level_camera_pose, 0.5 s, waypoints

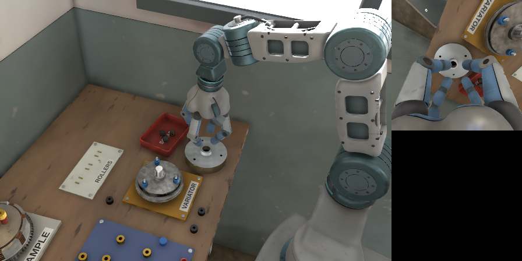R 58 661 682, -1 100 0, -84 0 54, 39, tips 0 -29 157, 29 0 158, 0 29 157, -29 0 158. Camera 764, 4 69 72, 100 -5 0
R514665420499600500416500554039t500500500i500500500m500500500r500500500

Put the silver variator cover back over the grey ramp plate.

R516667422500600500416500555039t500501500i499500499
